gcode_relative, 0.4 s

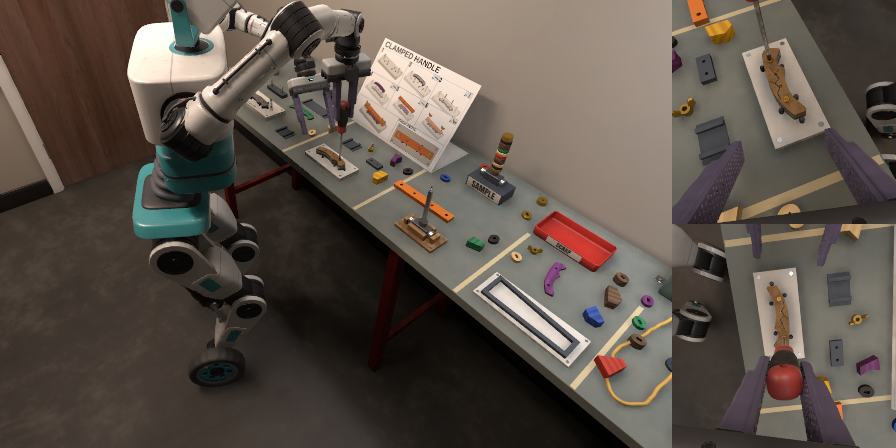R 459 36 201, 0 0 -100, 98 21 0, 33. L 415 178 71, 14 -56 -82, -97 -25 0, 90. Base. Camera 155 -1097 889, 19 69 -70, 98 -21 5

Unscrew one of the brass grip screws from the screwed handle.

T1 G91 G1 X1.4 Y1.0 Z-0.2 A0.3 B0.2 C40.0 S0.0
